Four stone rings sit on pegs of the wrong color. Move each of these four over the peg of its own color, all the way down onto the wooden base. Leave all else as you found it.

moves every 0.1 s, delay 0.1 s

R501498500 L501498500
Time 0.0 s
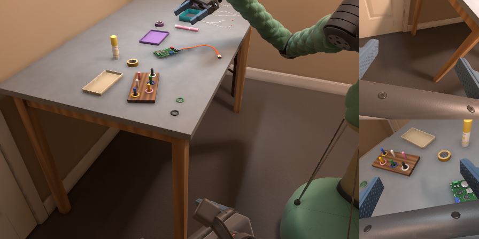C538 R503603538420540455452503588110e637661600 L495613326443547567577503564110e622667310

R499500496502498499500
R495504490505494497500
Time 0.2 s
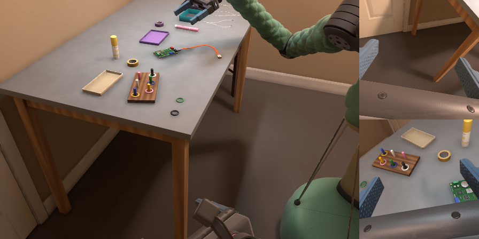C538 R503603537421541455451502587110e636660600 L495613326443547567577502564110e622667310

R491506485508490495500
R488507482510488493489
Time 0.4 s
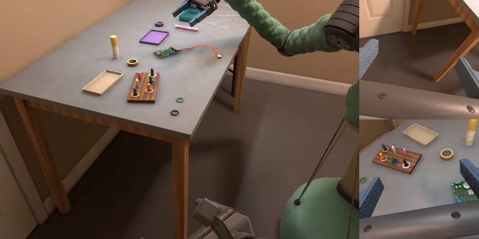C538 R500605534426546452445499583110e632656603 L495613326443547567577502564110e622667310

R488507480511487493500
R489507480511486493490
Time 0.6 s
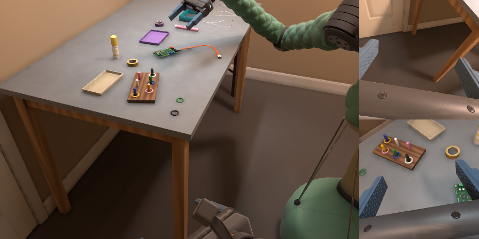C538 R497607530433554449437496578099e625649606 L495613326443547567577502564110e622667310

R490507481511487493500
R489507481511487493490e458480502
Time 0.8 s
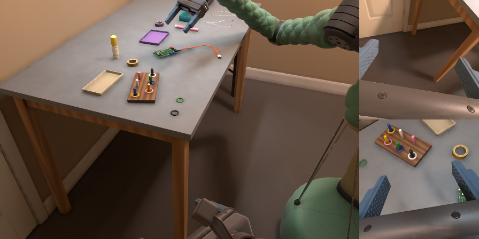C538 R495609527440560447431494572089e622646607 L495614326443547567577502564110e622667310

R489507481511487493500e456483498
R489508481511487493490
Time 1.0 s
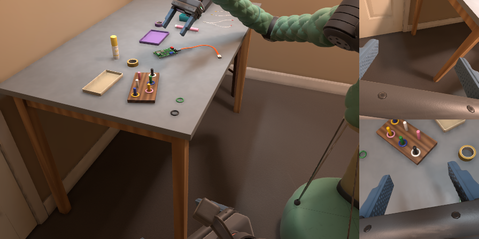C538 R492611522451569447422493563079e609640607 L495614326443547567577502564110e622667310

R489508483511487493500 L502498500
R490509483511487493490
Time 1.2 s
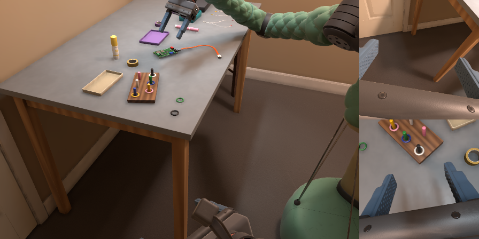C538 R489613518460576448416492554069e602634608 L495613326443547567577502564110e622667310

R490509483511487494500
R490509483511487494490e461478493 L501499500
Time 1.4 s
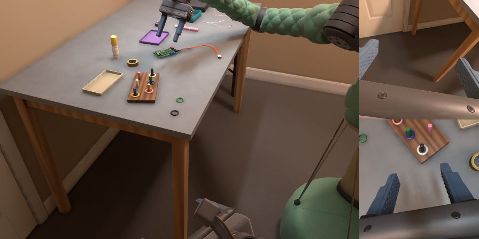C538 R487616515469581451411493545059e595627608 L495613326443547567577502564110e622667310

R490510484511487493500e459478490
R490510485511487493490
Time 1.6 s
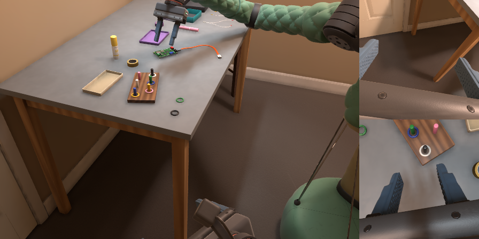C538 R485618512475585454408494538049e590626607 L495614326443547567577502564110e622667310

R490511485511487493500
R491512485511487493500
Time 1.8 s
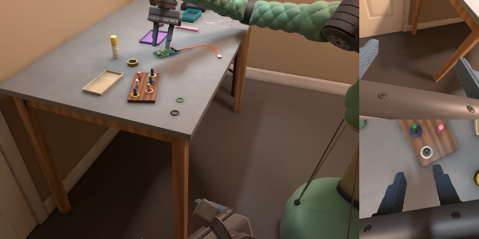C538 R482620509484590459404496528039e583620605 L495614326443547567577502564110e622667310

R489514484508490495500
R487517482
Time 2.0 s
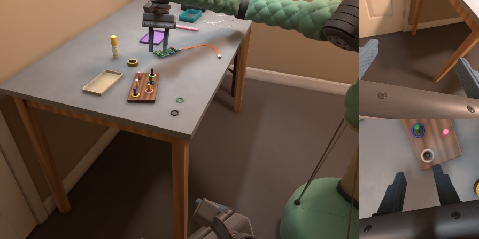C538 R479624505494594466402500518039e573611603 L495614326443547567577502564110e622667310

R488519484
R491517488e488494494
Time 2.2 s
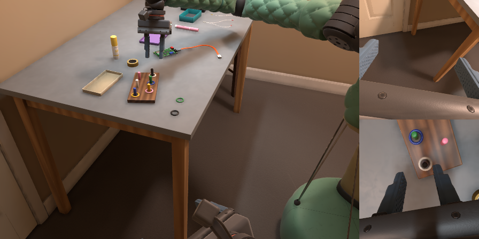C538 R476628502495594466401501517039e571609602 L495614326443547567577502564110e622667310

R495510493e491498495
R499503497e495500497
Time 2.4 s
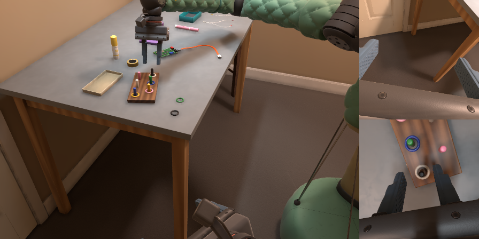C538 R474632500495594466401500517039e569608601 L495614326443547567577502564110e622667310

hold
hold
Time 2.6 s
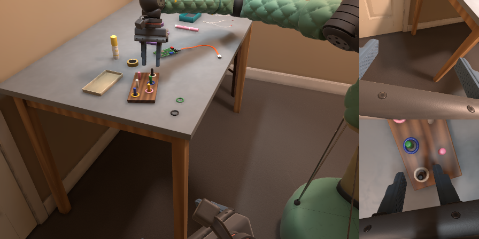C538 R474632499494594466401500517039e569609601 L495614326443547567577502564110e622667310

hold
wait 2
R502496500
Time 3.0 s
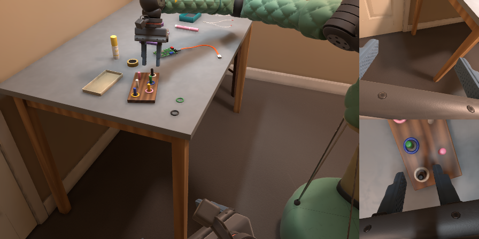C538 R474632499494594466402500517039e569609601 L495614326443547567577502564110e622667310

hold
hold
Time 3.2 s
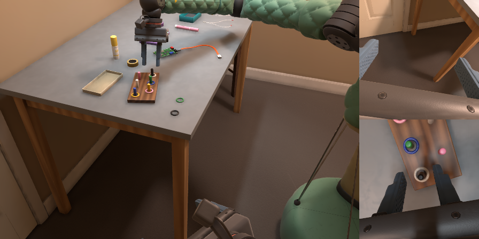C538 R474632499494594466402500517039e569609601 L495614326443547567577502564110e622667310

hold
R501505499
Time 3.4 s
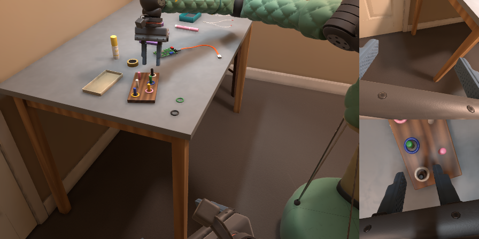C538 R474632499494594466402500517039e569609601 L495614326443547567577502564110e622667310

R501511499
R501515500
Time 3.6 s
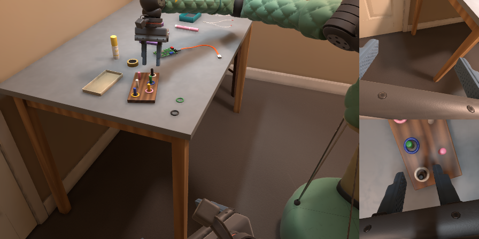C538 R474634499494594466402500517039e569609601 L495614326443547567577502564110e622667310

R502516501
R502516500
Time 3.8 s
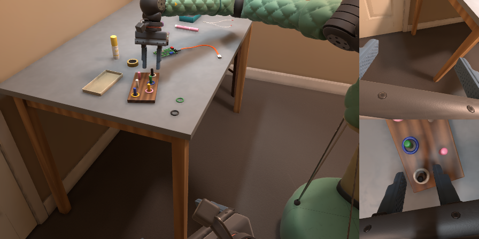C538 R474637499494594466402500517039e570610601 L495614326443547567577502564110e622667310

R501513499
R501508500
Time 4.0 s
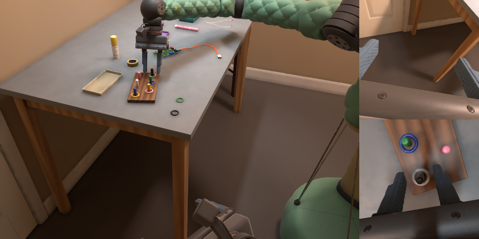C538 R474641499494594466402500517039e570611601 L495614326443547567577502564110e622667310

R501502500
hold
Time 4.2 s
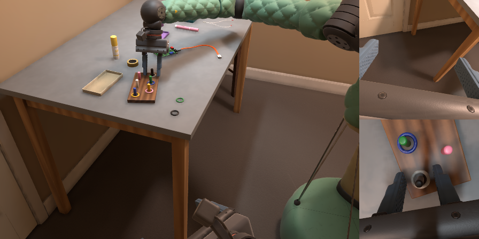C538 R474643499494594466401500517039e570611601 L495614326443547567577502564110e622667310

hold
hold
R502498500501500500483
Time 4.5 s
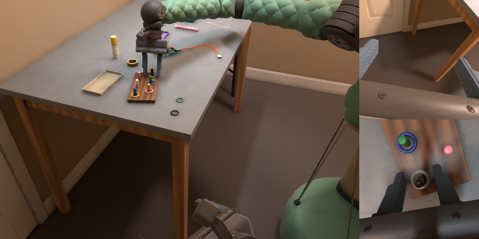C538 R474643499494594466402500517039e570611601 L495614326443547567577502564110e622667310

hold
hold
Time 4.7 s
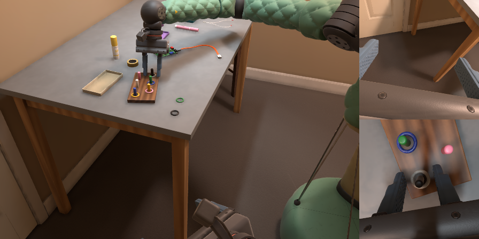C538 R474643499494594467402500517034e570611601 L495614326443547567577502564110e622667310

R501498500
hold
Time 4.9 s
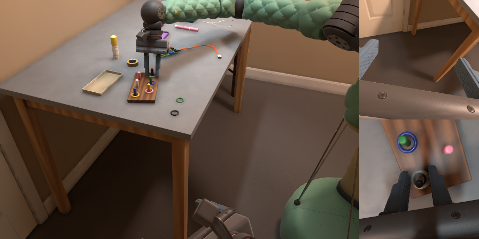C538 R474643499494594467402500517027e570611601 L495614326443547567577502564110e622667310

hold
R501494500
R501486500499499500500
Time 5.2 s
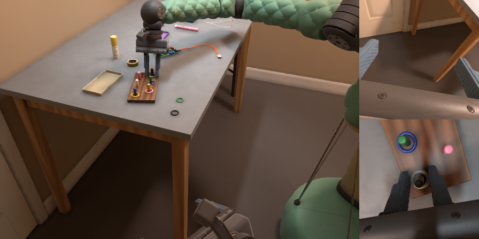C538 R474643499494594467402500517027e570611601 L495614326443547567577502564110e622667310

R501478499499498500500
R501474499500497500500
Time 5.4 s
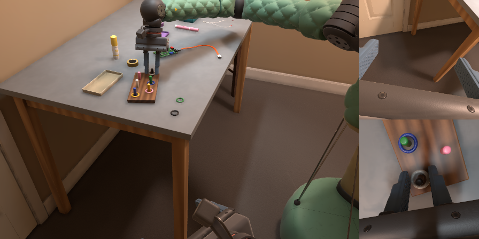C538 R474638499495594466401500516027e570611601 L495614326443547567577502564110e622667310

R497475490500497500500
R489480477500496500500
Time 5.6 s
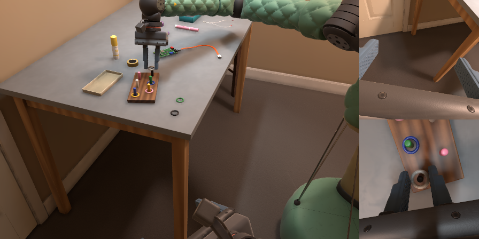C538 R474633498496594466401500514027e567608600 L495614326443547567577503564110e622667310

R482487465499495501500
R480496462499496501500
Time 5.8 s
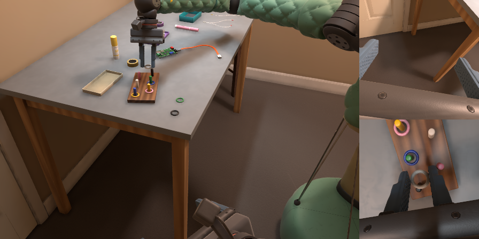C538 R471631493497594466401500511027e564605598 L495614326443547567577502564110e622667310

R482502467499497500500 L502498500
R487506476499497500500
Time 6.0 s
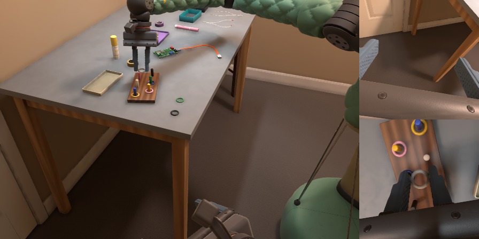C538 R466631485497594465400500508027e557597595 L495614326443547567577502564110e622667310

R494506486
R499502495
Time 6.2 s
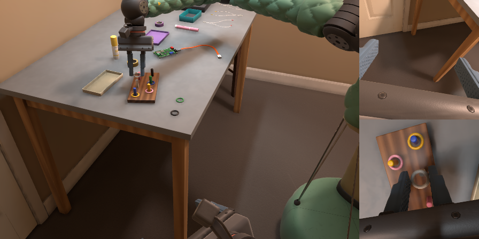C538 R463633481498594465400501506027e552591592 L495614326443547567577502564110e622667310

R501499499500500501500 L501498501
hold
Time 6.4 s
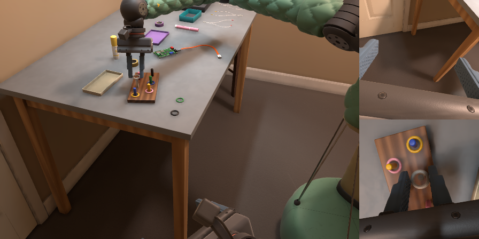C538 R463633480498593465400500506027e552590591 L495614326443547567577503564110e622667310

hold
R502503500 L501498499
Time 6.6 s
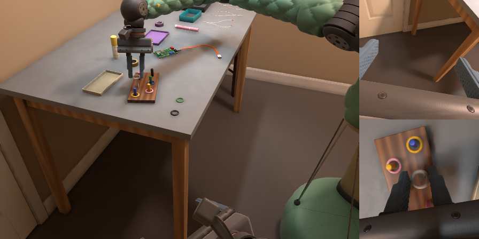C538 R463633480498594465400500506027e551590591 L495614326443547567577502564110e622667310

R502509500
R501513500
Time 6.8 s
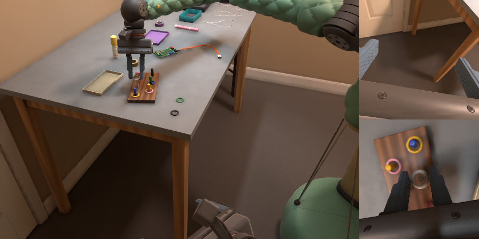C538 R463636480498594465400500506027e552590591 L495613326443547567577502564110e622667310

R501514500
R501513500
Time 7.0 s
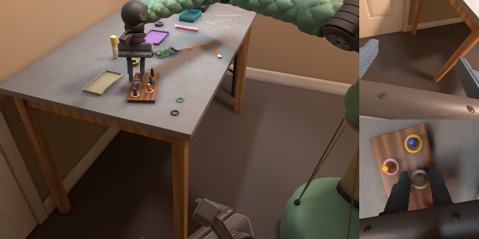C538 R463638480498594465400500506027e552590591 L495613326443547567577502564110e622667310

R502510500
R501506500
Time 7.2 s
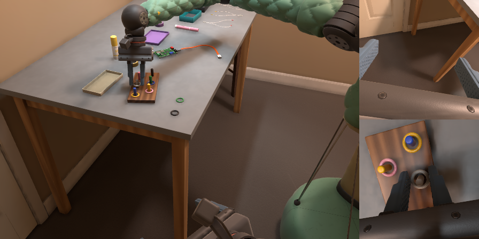C538 R463642480498594465400500506027e552591591 L495613326443547567577502564110e622667310

R501502500
hold
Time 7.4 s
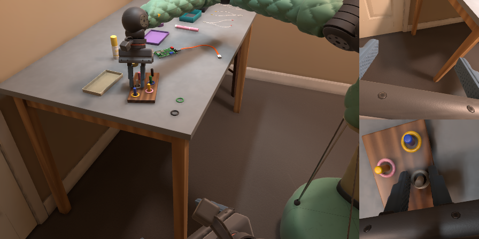C538 R463643480498594465400500506027e552591591 L495613326443547567577502564110e622667310

R502498500
hold
hold
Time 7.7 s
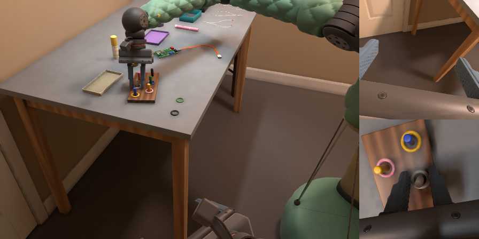C538 R463643480498594465400500506027e552591591 L495613326443547567577502564110e622667310

R501498500500500500512
hold
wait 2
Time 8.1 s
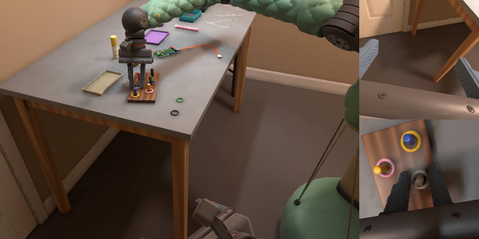C538 R463643480498594465400500506028e552591591 L495613326443547567577502564110e622667310

hold
hold
R502492500
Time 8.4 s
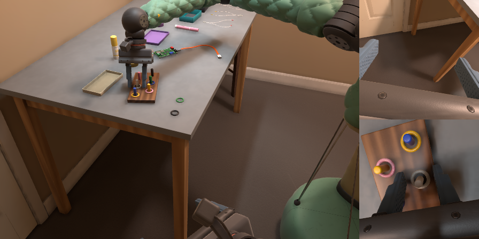C538 R463643480498594465400500506039e552591591 L495613326443547567577502564110e622667310

R502485500500499500500
R501480500
